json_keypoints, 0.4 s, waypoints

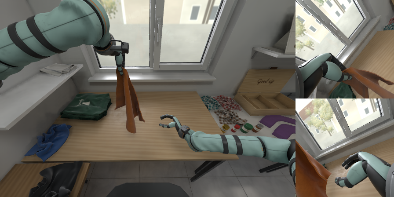R 423 -79 1070, 24 93 -29, 97 -25 0, 35, tips 13 16 104, 17 63 105, 3 64 105. L 467 105 1352, 9 -1 -100, -99 12 -9, 0, tips 12 -29 106, 15 -40 105, 6 -39 106. Base. Head 0 40. Camera 85 -1 1533, 75 0 -66, 0 -100 0
{"right": {"points": [394.6, -190.5, 1104.0, 396.3, -72.3, 1069.6, 449.9, -86.0, 1069.6], "thumb": [12.6, 15.5, 103.9], "index": [17.3, 63.1, 105.2], "middle": [3.2, 63.8, 105.0]}, "left": {"points": [456.2, 106.5, 1471.2, 456.9, 106.2, 1350.8, 476.7, 103.7, 1352.6], "thumb": [12.1, -28.9, 106.1], "index": [14.8, -40.5, 104.7], "middle": [6.2, -38.7, 105.9]}, "base": [0.0, 0.0, 0.000], "head": [0.002, 0.700]}

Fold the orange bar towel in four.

{"right": {"points": [406.4, -125.5, 1080.7, 422.4, -6.1, 1054.7, 474.5, -26.2, 1054.7], "thumb": [12.8, 15.5, 103.9], "index": [17.3, 64.0, 104.9], "middle": [3.2, 63.6, 105.1]}, "left": {"points": [455.7, 106.7, 1471.2, 457.1, 106.3, 1350.8, 476.8, 103.8, 1352.7], "thumb": [14.3, -54.8, 96.0], "index": [16.7, -28.6, 99.2], "middle": [3.8, -31.3, 101.2]}, "base": [0.2, 0.0, 0.000]}
